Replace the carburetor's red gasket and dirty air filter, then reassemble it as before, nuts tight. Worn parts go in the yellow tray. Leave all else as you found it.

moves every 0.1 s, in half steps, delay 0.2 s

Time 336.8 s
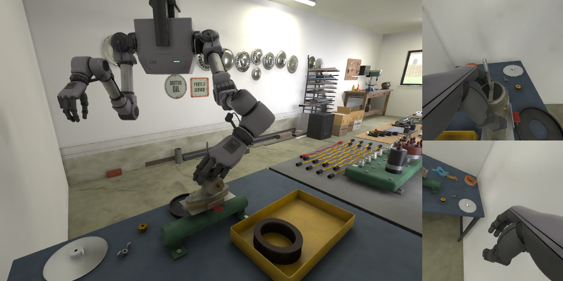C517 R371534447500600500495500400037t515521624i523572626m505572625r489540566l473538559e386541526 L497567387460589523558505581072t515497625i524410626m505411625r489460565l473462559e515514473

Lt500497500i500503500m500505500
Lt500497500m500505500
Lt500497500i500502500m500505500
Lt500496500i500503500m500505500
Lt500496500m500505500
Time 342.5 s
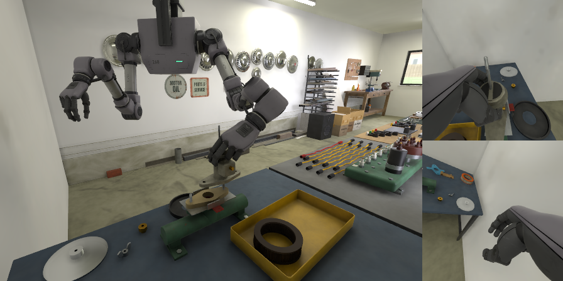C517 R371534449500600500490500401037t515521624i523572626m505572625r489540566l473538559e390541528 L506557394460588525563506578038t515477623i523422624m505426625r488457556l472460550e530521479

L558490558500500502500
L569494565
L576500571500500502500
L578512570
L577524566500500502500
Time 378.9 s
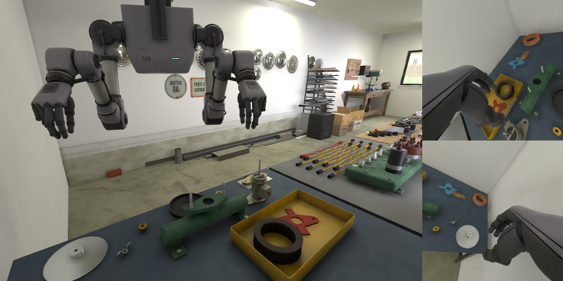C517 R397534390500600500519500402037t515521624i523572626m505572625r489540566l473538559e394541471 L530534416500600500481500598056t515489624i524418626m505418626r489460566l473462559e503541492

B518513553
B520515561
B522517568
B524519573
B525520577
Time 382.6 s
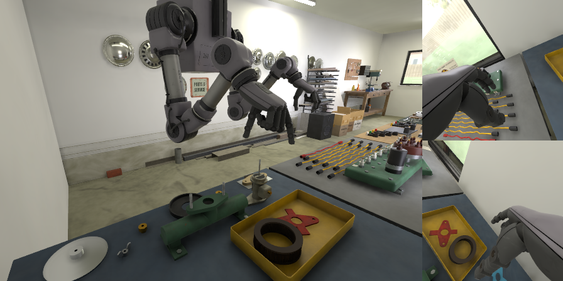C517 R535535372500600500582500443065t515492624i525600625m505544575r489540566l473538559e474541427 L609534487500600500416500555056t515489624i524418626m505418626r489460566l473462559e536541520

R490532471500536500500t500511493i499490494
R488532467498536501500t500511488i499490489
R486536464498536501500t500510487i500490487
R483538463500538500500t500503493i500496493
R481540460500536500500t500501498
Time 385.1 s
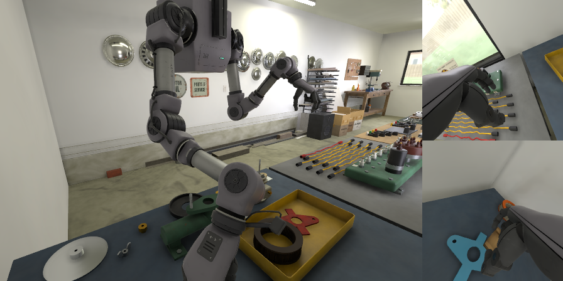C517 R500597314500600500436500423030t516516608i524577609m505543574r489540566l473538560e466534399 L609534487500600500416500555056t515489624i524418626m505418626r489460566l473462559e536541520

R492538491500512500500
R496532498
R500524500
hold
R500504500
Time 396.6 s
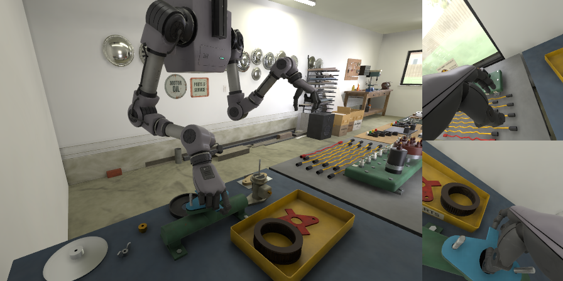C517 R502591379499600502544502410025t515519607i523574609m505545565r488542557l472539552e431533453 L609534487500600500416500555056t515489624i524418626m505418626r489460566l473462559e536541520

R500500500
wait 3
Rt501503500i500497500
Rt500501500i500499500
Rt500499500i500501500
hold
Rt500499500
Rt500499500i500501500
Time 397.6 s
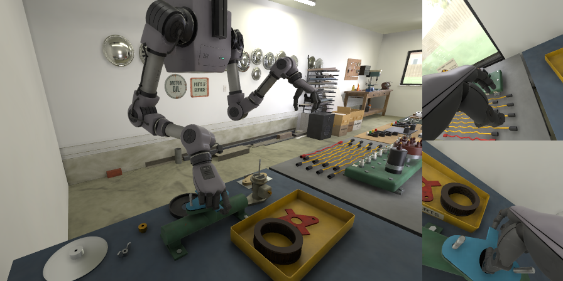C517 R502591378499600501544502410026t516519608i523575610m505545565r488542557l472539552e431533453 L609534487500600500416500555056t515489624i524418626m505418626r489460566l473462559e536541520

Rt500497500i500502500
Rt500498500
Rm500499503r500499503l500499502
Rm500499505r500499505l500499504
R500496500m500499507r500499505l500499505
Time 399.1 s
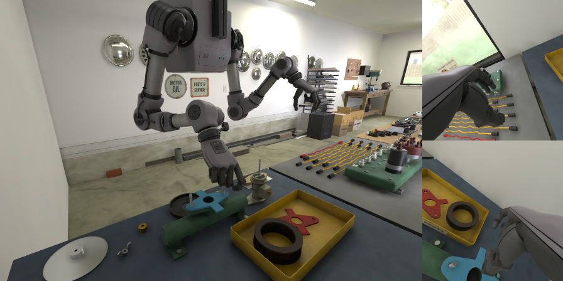C517 R511570377499600501555501417030t515516608i524577610m505543574r489540566l473538559e439536451 L609534487500600500416500555056t515489624i524418626m505418626r489460566l473462559e536541520

R562414493502478499500
R559414492500476500500
R557418492499472498500
R549424491499470498500
R536442493500476500500
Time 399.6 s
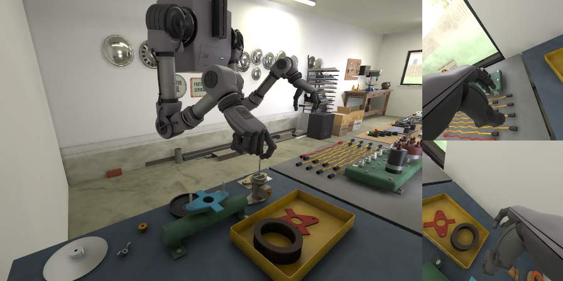C517 R527547375499600501571501430030t515516608i524577610m505543574r489540566l473538559e463542440 L609534487500600500416500555056t515489624i524418626m505418626r489460566l473462559e536541520

R524462496500482500500
R511484498
R502496499
R498500501502500499500
hold
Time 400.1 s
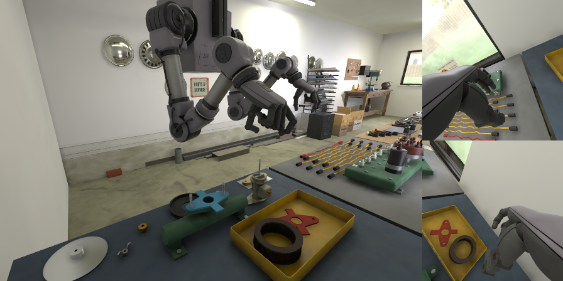C517 R536533374499600499584500445030t515516608i524577610m505543574r489540566l473538559e476541428 L609534487500600500416500555056t515489624i524418626m505418626r489460566l473462559e536541520

hold
Rt500499501i500500501
Rt500498505i500504506m500500506
Rt500491513i501513514m500504524
Rt500481514i502522513m500526543
Rt500477509i502521507m500550542
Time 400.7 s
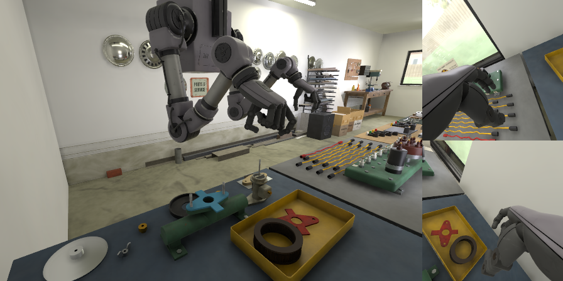C517 R536533374500600500584500445031t515515610i524579612m505543575r489540566l473538559e476541427 L609534487500600500416500555056t515489624i524418626m505418626r489460566l473462559e536541520

Rt500482503i501511502m500557525
Ri500504500m500536507
Rt500497499i500502500m500518500
Rt500499500
hold
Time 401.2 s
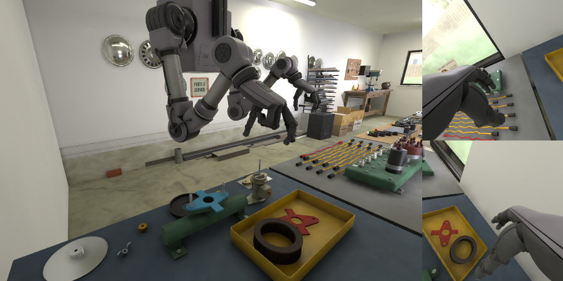C517 R536533374500600500584500445096t515489623i526604625m505600626r489540566l473538559e476541427 L609534487500600500416500555056t515489624i524418626m505418626r489460566l473462559e536541520

B499500498
B496499491
R500500500 B491498482
B486498472
B482498463
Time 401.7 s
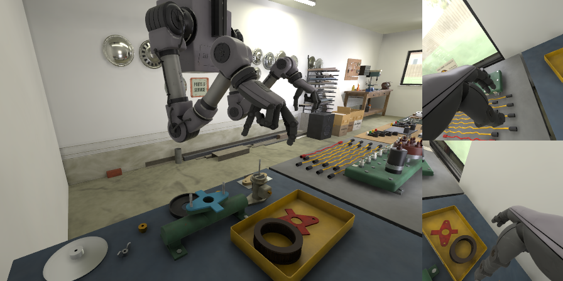C517 R534533374500600500583500444096t515488623i526606624m505606625r489540566l473538559e474541428 L609534486500600500417500556056t515489624i524418626m505418626r489460566l473462559e536541520

B478497455
B474496447
B471496440
B468496435
B465496429
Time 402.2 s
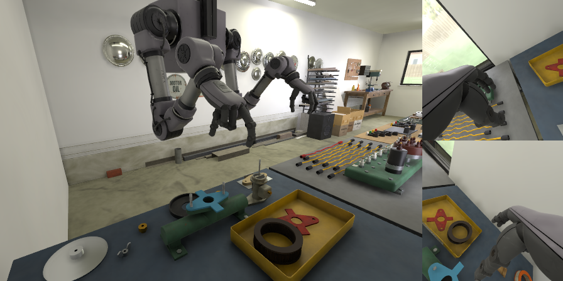C517 R508533372500600500574500433096t515488623i526606624m505606625r489540566l473538559e457541435 L598534472500600500426500567056t515489624i524418626m505418626r489460566l473462559e531541517

B463496423
B462496421
B461496419
B460496418
B459496417
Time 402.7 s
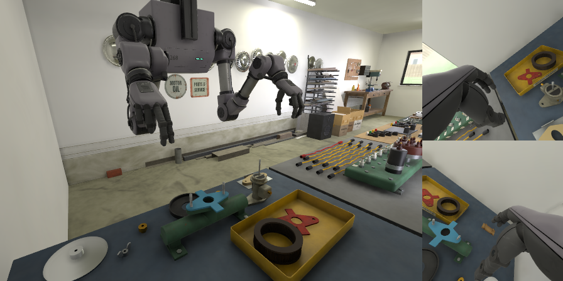C517 R460533380500600500553500415096t515488623i526606624m505606625r489540566l473538559e428541454 L574534453500600500446500584056t515489624i524418626m505418626r489460566l473462559e521541513

B459496417
B460496419
B463496424
B465496427
B467496432
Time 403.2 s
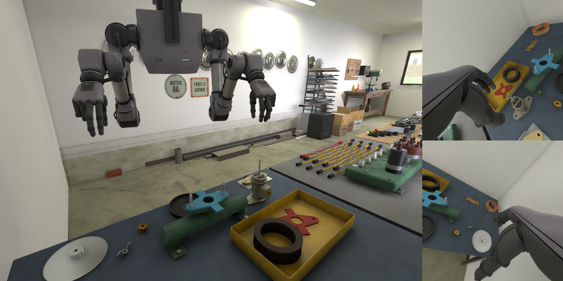C517 R411533405500600500525500403096t515488623i526606624m505606625r489540566l473538559e402541485 L541534440500600500475500597056t515489624i524418626m505418626r489460566l473462559e509541513

B470496438
B474497445
B477497451
B480497459
B484497468
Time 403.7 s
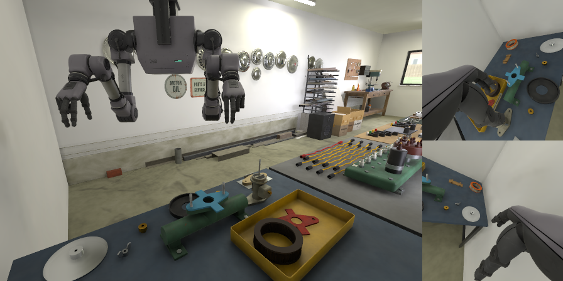C517 R379533434500600500501500400096t515488623i526606624m505606625r489540566l473538559e390541514 L514534436500600500499500600056t515489624i524418626m505418626r489460566l473462559e500541515

B489498477
B494499487
hold
hold
hold
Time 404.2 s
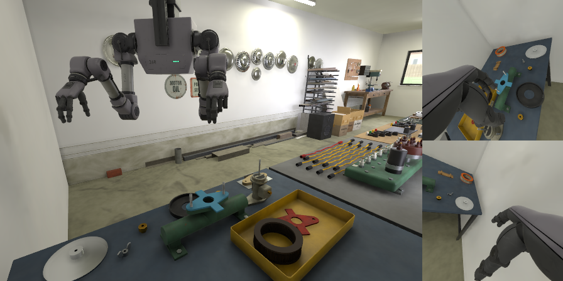C517 R367533450500600500490500400096t515488623i526606624m505606625r489540566l473538559e387541528 L501534437500600500510500600056t515489624i524418626m505418626r489460566l473462559e496541517

hold
hold
hold
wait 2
L511512505500496500500t500502500i500498500m500498500
L523528512500490500500t500505500i501495500m500495500
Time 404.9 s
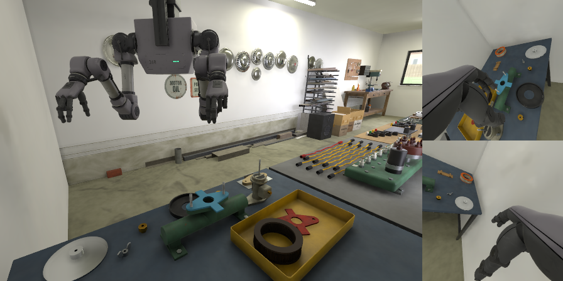C517 R367533450500600500490500400096t515488623i526606624m505606625r489540566l473538559e387541528 L501534437500600500510500600056t515489624i524418626m505418626r489460566l473462559e496541517

L540552520500480500500t500508500i501492500m500492500
L551570527500472500500t500510500i501490500m500490500
L559580532500470500500t500511500i501489500m500489500
L566584536500470500500t500511500i501490500m500489500
L566582538500474500500t500511498i501491499m500489499
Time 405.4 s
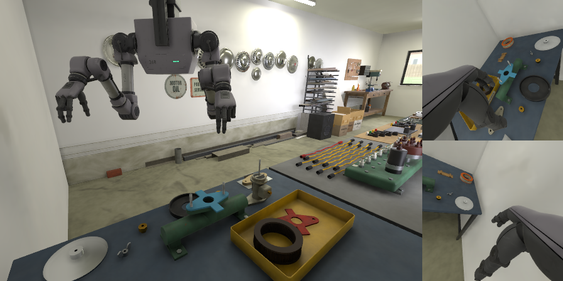C517 R367533450500600500490500400096t515488623i526606624m505606625r489540566l473538559e387541528 L510546441500600500493500600076t515498625i525407626m505408626r489460566l473462559e507541530

L566582538498476500500t500508498i501493498m500492499
L566580538498478498500
L566582540500478498500m500498500
L564580538500478500500i500499500
L564580538500478500500
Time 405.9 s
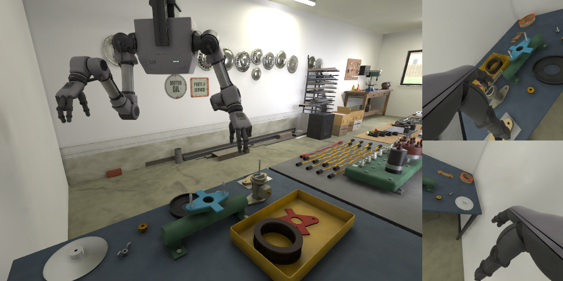C517 R367533450500600500490500400096t515488623i526606624m505606625r489540566l473538559e387541528 L528568451500600500471500596096t515512623i526395624m505394625r489460566l473462559e530532554

L566578538500478500500
L562578538498476500500
L553568533498476498500
L543560528500478498500
L528550517500486500500
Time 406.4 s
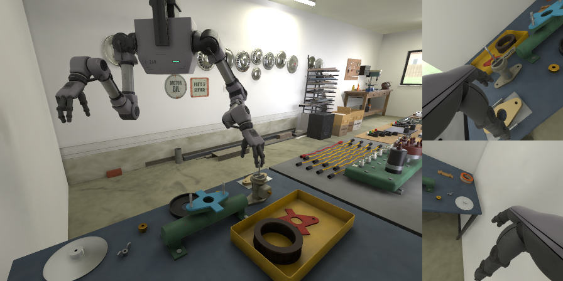C517 R367533450500600500490500400096t515488623i526606624m505606625r489540566l473538559e387541528 L546590462500600500450500586096t515512623i526394624m505394625r489460566l473462559e541523563

L515542509500494500500
L504534504
L500524500
L500512500
L500504500
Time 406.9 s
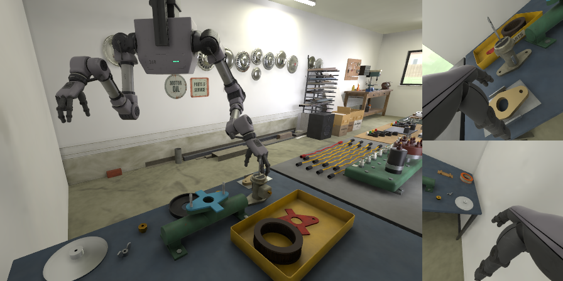C517 R367533450500600500490500400096t515488623i526606624m505606625r489540566l473538559e387541528 L550601465500600500444500583096t515512623i526394624m505394625r489460566l473462559e538525563

hold
hold
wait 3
L500502500
L502512500
L502522498500498500500
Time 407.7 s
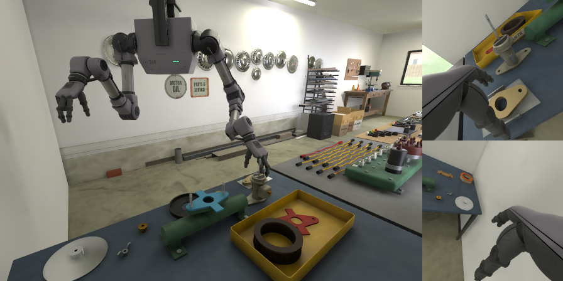C517 R367533450500600500490500400096t515488623i526606624m505606625r489540566l473538559e387541528 L550602465500600500444500583096t515512623i526394624m505394625r489460566l473462559e537526562

L502532498
L502536500
L502534500
L502526500
L500514500
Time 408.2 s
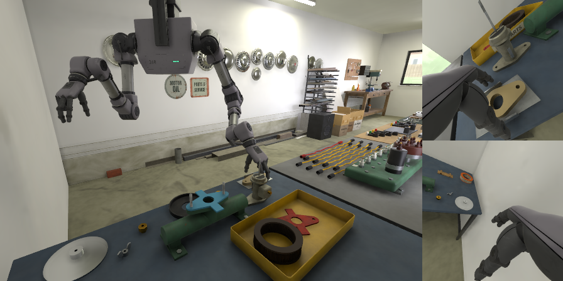C517 R367533450500600500490500400096t515488623i526606624m505606625r489540566l473538559e387541528 L551609464500600500443500582096t515512623i526394624m505394625r489460566l473462559e534528560

hold
hold
Lt500498501i500502501
Lt500490502i499508501m500504500
Lm500505500
Li499506500m500505500
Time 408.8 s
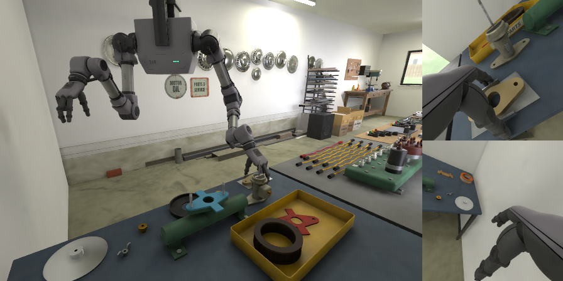C517 R367533450500600500490500400096t515488623i526606624m505606625r489540566l473538559e387541528 L551611464500600500443500582096t515511623i526395625m505394625r489460566l473462559e532530559

Lt500496500i500505500m500505500
Lt500502500i499506500m500505500
Li500501500m500505500
Li500499500m500505500
Lm500505500
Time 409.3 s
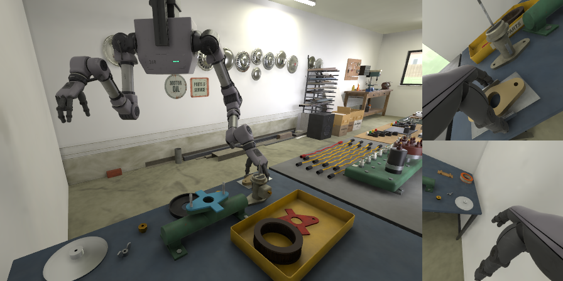C517 R367533450500600500490500400096t515488623i526606624m505606625r489540566l473538559e387541528 L551611464500600500443500582086t515505624i525405625m505402625r489460566l473462559e532530559

Lm500505500
Lt500492501i500505501m500503500
Lt501479502i499512501m500509500r500500498l500500498
Lt501467501i499517501m500515499r500500497
Lt501467500i499516500m500517498l500500497
Lt501467499i499517500m500517498r500500497
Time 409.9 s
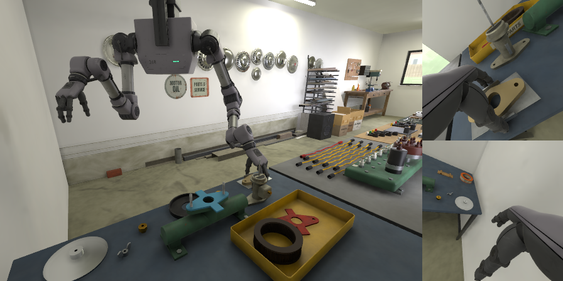C517 R367533450500600500490500400096t515488623i526606624m505606625r489540566l473538559e387541528 L551611465500600500443500582081t515503625i525407626m505406625r489460565l473462558e532530559

Lr500500497l500500498
Ll500500498
Lr500499497l500500498
hold
Lt503468500r500499497l500499498
hold
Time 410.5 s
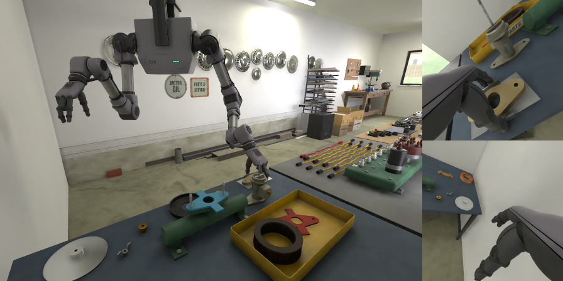C517 R367533450500600500490500400096t515488623i526606624m505606625r489540566l473538559e387541528 L551611464500600500443500582080t514502625i525407625m505407625r489459560l473462554e532530559

hold
L500486500r500499499l500499499
L500472500
L498458498
L493448495
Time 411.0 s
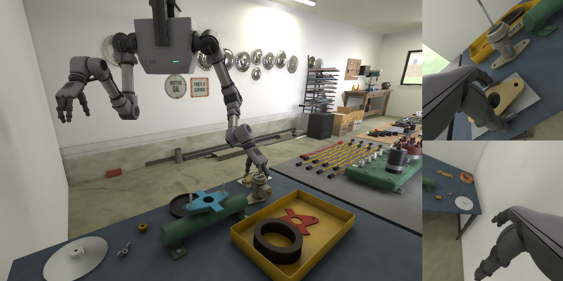C517 R367533450500600500490500400096t515488623i526606624m505606625r489540566l473538559e387541528 L551610465500600500443500582080t514502625i525407625m505407625r488458556l472461552e532529560

L481436488
L470426479
L463426471
L458430466
L456432458
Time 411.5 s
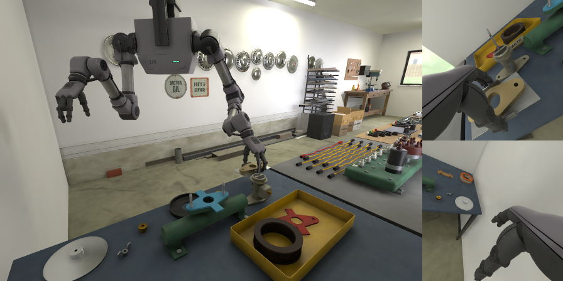C517 R367533450500600500490500400096t515488623i526606624m505606625r489540566l473538559e387541528 L546594461500600500443500582080t514502625i525407625m505407625r488457556l472460552e536527562

L453438454
L453442448
L450446445
L450450441
L452458438
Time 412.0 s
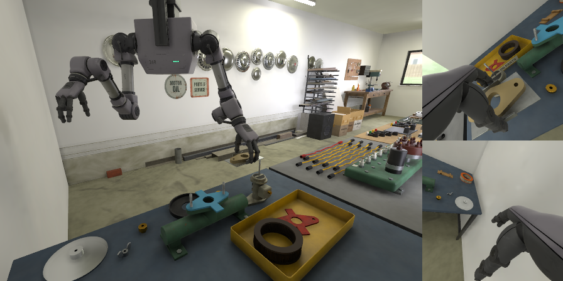C517 R367533450500600500490500400096t515488623i526606624m505606625r489540566l473538559e387541528 L534577450500600500443500582080t514502625i525407625m505407625r488457556l472460552e526534554

L453462434
L453468432
L453472428
L453476426
L454482424
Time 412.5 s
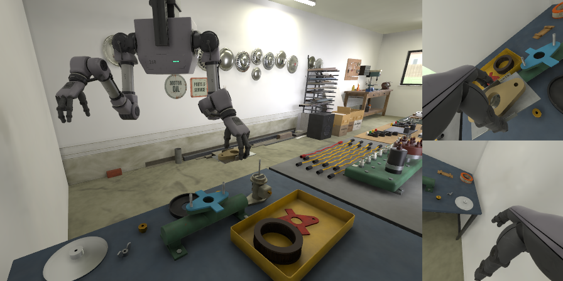C517 R367533450500600500490500400096t515488623i526606624m505606625r489540566l473538559e387541528 L521567433500600500443500582080t514502625i525407625m505407625r488457556l472460552e506541533

L454486422
L456492424
L458496422
L460502422
L462506421
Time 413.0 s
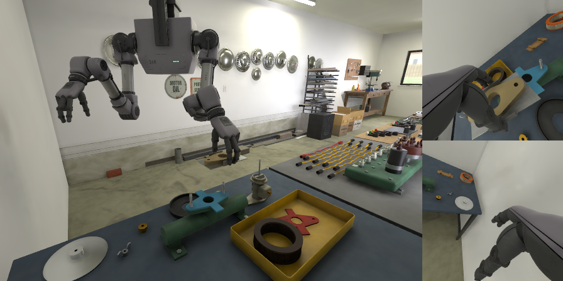C517 R367533450500600500490500400096t515488623i526606624m505606625r489540566l473538559e387541528 L509564412500600500443500582080t515502625i525407625m505407625r488457556l472460552e490540512

L464512423
L467516427
L474520440
L481522454
L489522475
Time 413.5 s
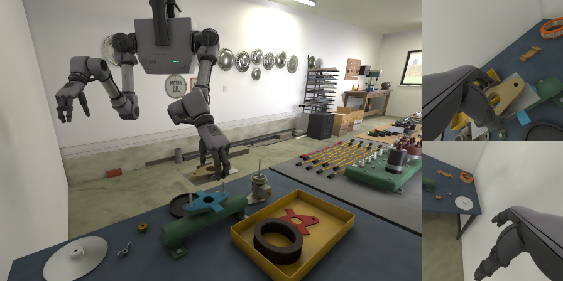C517 R367533450500600500490500400096t515488623i526606624m505606625r489540566l473538559e387541528 L499567392500600501443500582080t515502625i525407625m505407625r488457556l472460552e484533494

L497518492
L500512500
hold
hold
hold
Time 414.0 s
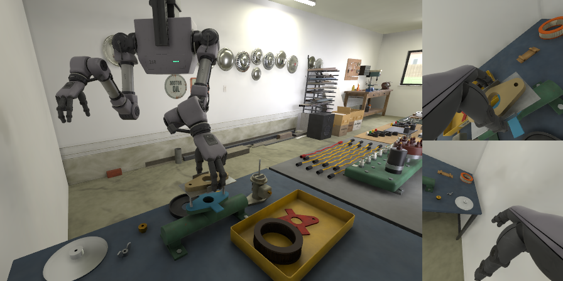C517 R367533450500600500490500400096t515488623i526606624m505606625r489540566l473538559e387541528 L497572387500600500443500582080t515502625i525407625m505407625r488457556l472460552e483530489

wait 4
L500500498
L500502496500500498500
L502502496
L500502498
L500506500
L500508500
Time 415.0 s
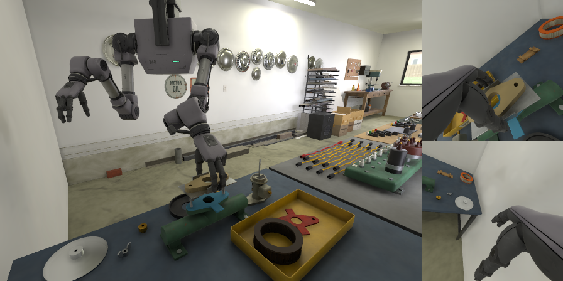C517 R367533450500600500490500400096t515488623i526606624m505606625r489540566l473538559e387541528 L497572387501600500443500582080t515502625i525407625m505407625r488457556l472460552e483530488

L500510500
L500510498
L500510500
L500510500t504468500l500499499
L500510500
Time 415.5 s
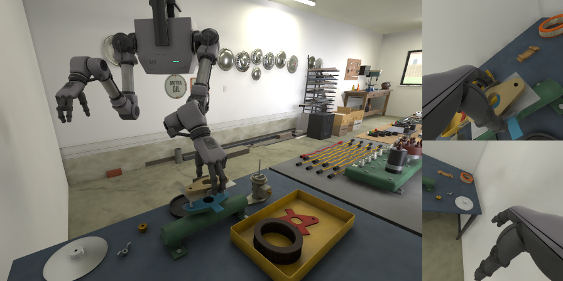C517 R367533450500600500490500400096t515488623i526606624m505606625r489540566l473538559e387541528 L497575387501600500443500582080t515502625i525407625m505407625r488457556l472460552e483530488

L500510500
L502510498
L502510498
L500510498
L500510500
